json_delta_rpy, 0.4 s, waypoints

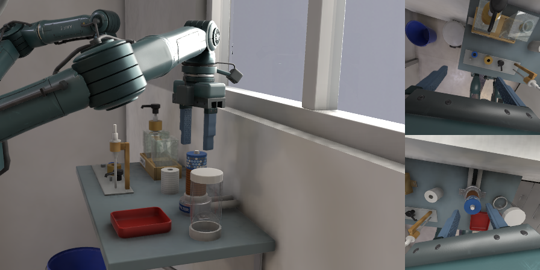R 526 -124 151, -2 -1 -100, 35 -94 0, 60. L 405 259 189, 0 0 -100, 0 -100 0, 110. Base. Camera 214 -974 338, 35 92 -19, 94 -35 2

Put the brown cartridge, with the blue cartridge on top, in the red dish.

{"right": {"position": {"x": 0.0, "y": -0.4, "z": -79.6}, "rotation": {"roll": 0.0, "pitch": -0.1, "yaw": -0.1}}, "left": {"position": {"x": 0.1, "y": 0.0, "z": 0.0}}, "base": {"forward": -0.2, "left": -0.1, "turn_left": 0.0}}
